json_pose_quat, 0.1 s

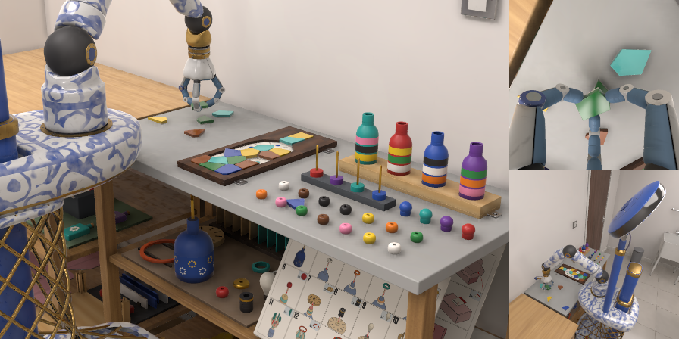R 539 146 39, 4 6 -100, 17 -98 -5, 37, tips 0 -26 133, 23 13 133, -23 14 132. Base. Camera -848 -1551 708, 64 68 -36, 73 -69 0
{"arm": {"position": [0.539, 0.146, 0.039], "rotation": [0.028, -0.996, -0.087, -0.021], "gripper": 0.037, "thumb": [0.000, -0.026, 0.133], "index": [0.023, 0.013, 0.133], "middle": [-0.023, 0.014, 0.132]}, "base": [0.000, 0.000, 0.000]}

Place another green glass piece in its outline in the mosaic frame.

{"arm": {"position": [0.534, 0.085, 0.039], "rotation": [0.029, -0.970, -0.238, -0.033], "gripper": 0.022, "thumb": [0.000, -0.023, 0.132], "index": [0.019, 0.012, 0.131], "middle": [-0.021, 0.011, 0.131]}}
